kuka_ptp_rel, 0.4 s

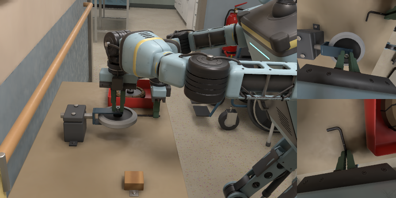R joints 97 27 -80 104 73 -95 -105, 466 -88 12, 1 0 -100, 0 -100 0, 6. L joints 117 10 -88 63 89 -92 139, 604 52 106, 0 1 -100, -100 8 0, 14. Torso joints 406. Base. Camera 588 984 580, -8 -90 -43, -100 6 6

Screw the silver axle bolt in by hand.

R: GRIP(0.0)
L: PTP_REL {A1 -0.22, A2 0.16, A3 0.42, A4 0.30, A5 -0.39, A6 -0.15, A7 -10.86}
L: GRIP(0.0)
